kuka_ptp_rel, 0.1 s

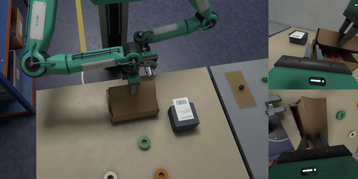R joints 57 20 -82 112 46 -97 -4, 473 3 934, 22 0 -97, 97 0 22, 43. L joints 14 35 -85 119 -67 -88 96, 402 116 901, 99 7 -12, 7 -100 1, 14. Torso joints 749. Base. Camera 933 -131 1860, -43 14 -89, 19 98 6

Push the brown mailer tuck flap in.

R: PTP_REL {A1 -0.34, A2 -0.03, A3 -0.93, A4 0.60, A5 -2.07, A6 0.17, A7 0.76}
R: GRIP(41.8)
L: PTP_REL {A1 -0.17, A2 0.81, A3 -0.47, A4 0.67, A5 -0.47, A6 -0.06, A7 -1.26}
